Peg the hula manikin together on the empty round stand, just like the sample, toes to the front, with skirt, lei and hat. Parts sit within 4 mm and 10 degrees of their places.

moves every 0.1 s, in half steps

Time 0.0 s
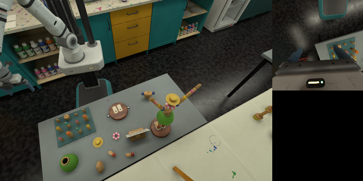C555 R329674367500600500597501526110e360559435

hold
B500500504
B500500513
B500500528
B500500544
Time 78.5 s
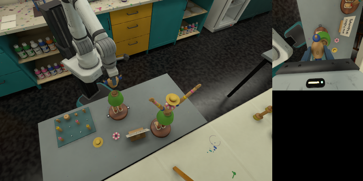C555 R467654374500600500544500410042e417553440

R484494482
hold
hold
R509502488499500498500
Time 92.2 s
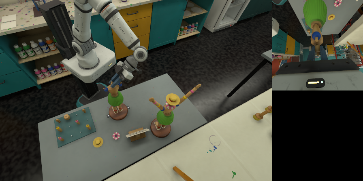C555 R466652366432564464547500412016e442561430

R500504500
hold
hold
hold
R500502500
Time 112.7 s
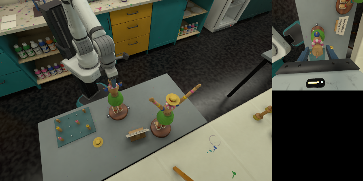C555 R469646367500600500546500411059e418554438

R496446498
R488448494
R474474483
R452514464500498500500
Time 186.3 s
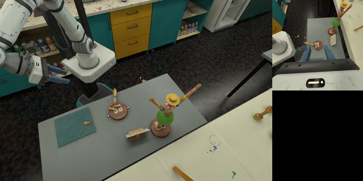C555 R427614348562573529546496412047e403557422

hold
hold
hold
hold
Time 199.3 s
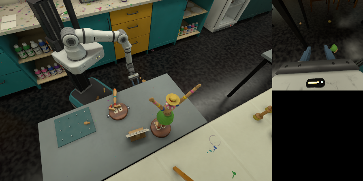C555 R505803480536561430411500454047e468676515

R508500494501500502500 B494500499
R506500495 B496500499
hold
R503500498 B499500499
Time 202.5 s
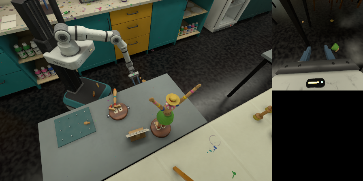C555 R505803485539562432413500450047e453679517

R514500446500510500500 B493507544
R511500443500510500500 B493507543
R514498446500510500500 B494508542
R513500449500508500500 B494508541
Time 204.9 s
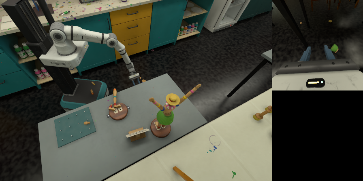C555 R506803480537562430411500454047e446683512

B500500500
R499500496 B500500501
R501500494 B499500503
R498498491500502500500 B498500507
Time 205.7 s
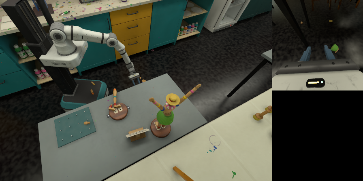C555 R506803481537562431412500452047e446683513

R499500476500506500500 B500502527
R498500468500506500500 B500502529
R497500464500506500500 B499503530
R496498460500508500500 B499504531
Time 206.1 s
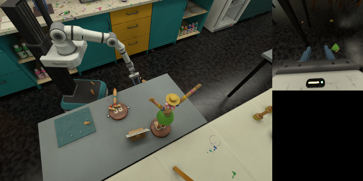C555 R507803484538562431413500451047e446683514

R498498458500508500500 B500505533
R498500456500508500500 B499505532
R497500454500508500500 B498506530
R495500451500508500500 B498507528
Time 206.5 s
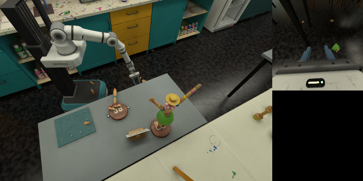C555 R507803484539562432413500451047e446683515

R496500455500508500500 B498508528
R496500460500508500500 B498508526
R496500462500508500500 B498509523
R497500464500508500500 B498510519
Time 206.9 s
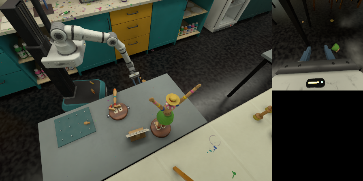C555 R507803484538562432413500451047e446682515

R497500467500506500500 B497510515
R498500471500504500500 B497511511
R497500477500504500500
R498500484499504498500
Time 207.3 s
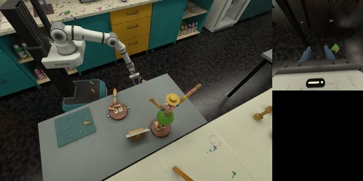C555 R507803481537562431412500452047e447682513

R498500484500504500500
R499498488
R501498494
hold
R499500498
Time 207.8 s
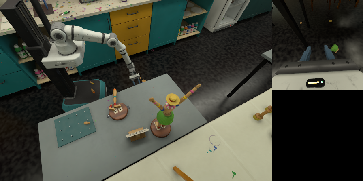C555 R507803479536562430411500454047e448682512

hold
hold
hold
R500502500 B500500500
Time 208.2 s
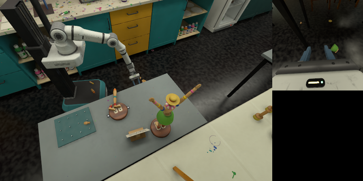C555 R507803479536562430411500454047e448682512

R500512500e500512500
R500528500e500526500
R497536500e500540500
R500546500e497550500
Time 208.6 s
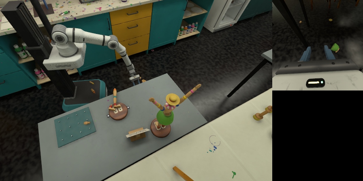C555 R507810479536562430411500454047e448688512

R500550500e497550500
R502544499e499546498
R501540502e500542500
R500538500e501538502
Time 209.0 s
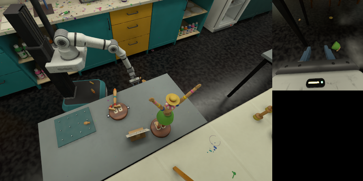C555 R507819479536562430411500454047e447698512

R500540500e500540500
R500540500e500542500
R500540500e500540500
R500538500e500538500
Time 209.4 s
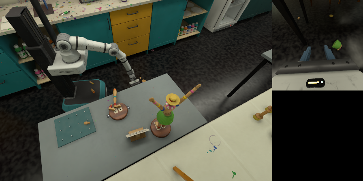C555 R507829479536562430411500454047e447707512

R500538500e500538500
R500538500e500538500
R500536500e503534500
R500526500e506524501
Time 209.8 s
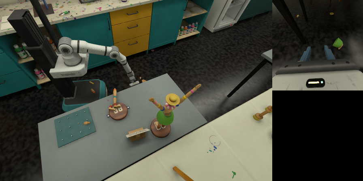C555 R507837479536562430411500454047e447715512

R500512500
hold
hold
hold
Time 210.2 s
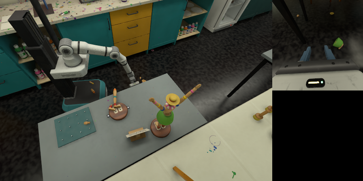C555 R507837479536562430411500454047e448717512

hold
R472502507505512503500
R441504516513528507500
R410504525520542510500
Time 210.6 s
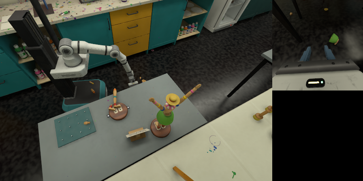C555 R499838481525568431406500466047e448714513

R388502532523554513500
R373500539524562514500
R367498541522564516500
R365494542521566517500
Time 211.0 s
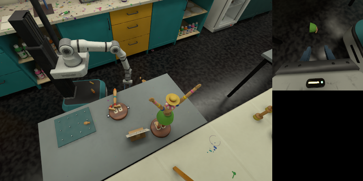C555 R471839489488579440401492509047e449705517

R368492542520566515500
R368492542518568516500
R371492543516568518500
R376490543514568517500
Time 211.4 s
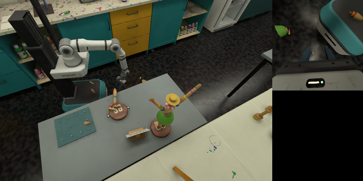C555 R447837497459583462415480548047e451698515

R379490544512570516500
R384490543508570517500
R386488543504570518500
R389488543501570517500
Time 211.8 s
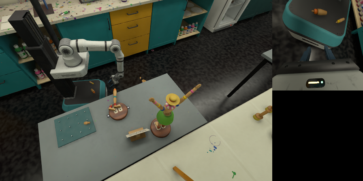C555 R421836507438578493451468581047e452697510

R392490541498568517500
R396490538494568518500
R397488537488568520500
R400488535484566522500
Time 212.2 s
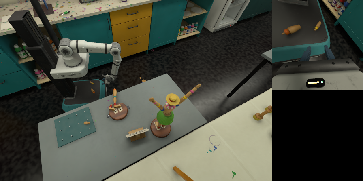C555 R396833516432569526507472596047e453701504

R399490530480562523500
R400490525476558521500
R406492520473552521500
R426500512476540518500
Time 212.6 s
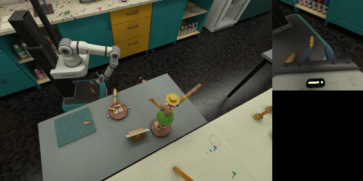C555 R375832522436565541549493587047e452708502

R445504507483528514500
R471504505492514506500
hold
R500500500
R500498500500500500500
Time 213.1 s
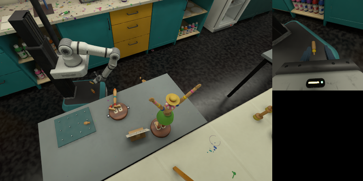C555 R370833522437564543556500583047e450713502

hold
R497502500499500498500
R484516500494498489500
R468528497487496480500
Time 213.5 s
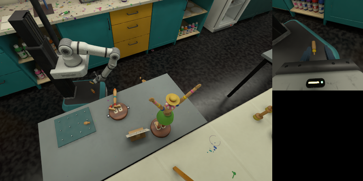C555 R369834522439567542556499583047e450714504

R458532495482496474500
R462532494482496474500
R472530497489496483500
R482528504
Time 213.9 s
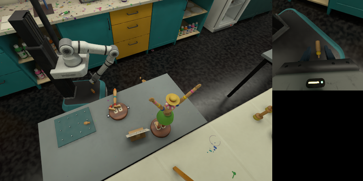C555 R361841522450580532554500584047e444720521

R486526508
R487522510
R488518507
R492516506
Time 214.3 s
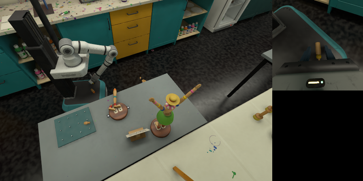C555 R358845524450581532554499584047e440725527

R494510502
hold
hold
hold
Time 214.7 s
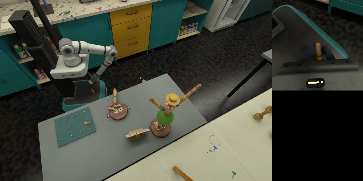C555 R357847524450581532554499584047e439726528

R504500502499500498460
R507500505499500498460
R505500503500500500460
R503500500501500502460
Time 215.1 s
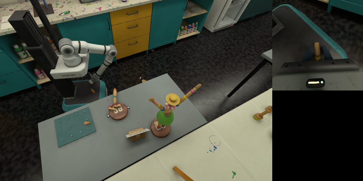C555 R358847525451581532554499584032e438726529

R500500500500500500464
hold
hold
hold
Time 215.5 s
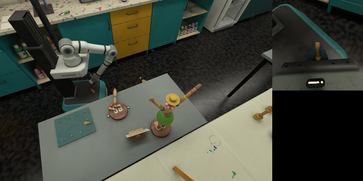C555 R358847525451581532554499584018e438726529

hold
hold
R500492500
R500484500
R500476500
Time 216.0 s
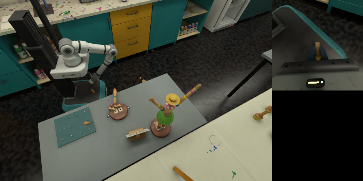C555 R358845525451581532554500584018e439724529

R499470498
R500480500
hold
hold
hold
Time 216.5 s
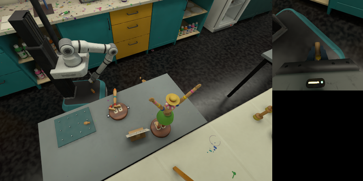C555 R358842525451581532554499584018e440722530

R505484503504496499500
R513470507510490497500
R530464515521478494500
R544466521531466491500
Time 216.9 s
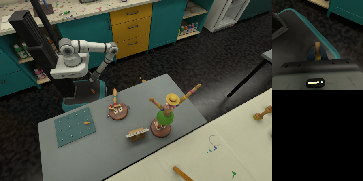C555 R362837526450580534546491588018e443716528

R561462523539458485500
R573456522545454480500
R581450516546452477500
R585446508544454476500
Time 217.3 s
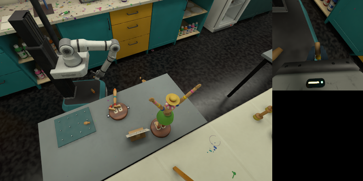C555 R374829530449576540516462591018e449701519

R589440494543454471500
R592436484541456468500
R593432473539456465500
R593428463536458464500
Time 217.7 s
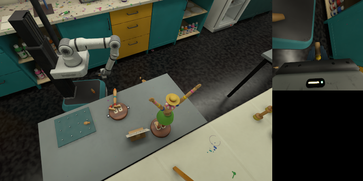C555 R394815528451574546475437574018e453681503

R589424451531462465500
R581422442527466466500
R572420433523470467500
R563418428519474470500
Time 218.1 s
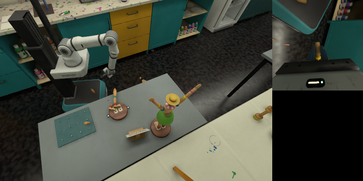C555 R415796514459576550437436544018e450659484

R552418421515478470500
R545418414511484471500
R535418412509488475500
R525418409507492477500
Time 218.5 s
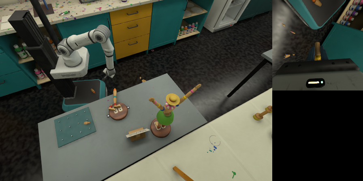C555 R425778496469579552419449529018e438638467

R516418406504496479500
R505418405501502482500
R497420406498508484500
R492422405497514487500
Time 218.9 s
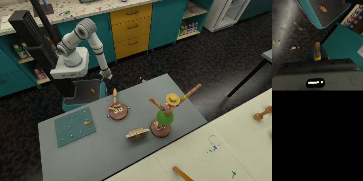C555 R427762477480582553413460528018e419620454

R486422404497522490500
R482424402497528490500
R479426402495536491500
R480430399494544492500
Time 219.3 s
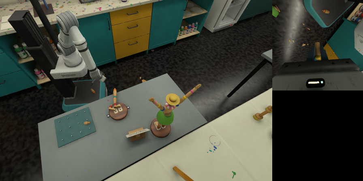C555 R422743453500585553418470548018e397607448

R483434394495552494500
R485438387495556494500
R489446382495558494500
R492452379497558492500
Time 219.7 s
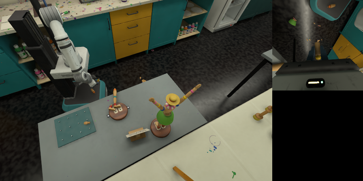C555 R418729428524586545443476578018e379601447

R494458375495558491500
R493462371494556492500
R492466369494554492500
R491470368494552489500
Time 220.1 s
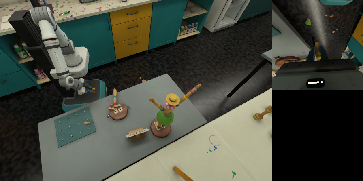C555 R417721404543585530474480595018e370600443

R488472367493548491500
R485476367493546491500
R483478368491544489500
R481480368491544489500
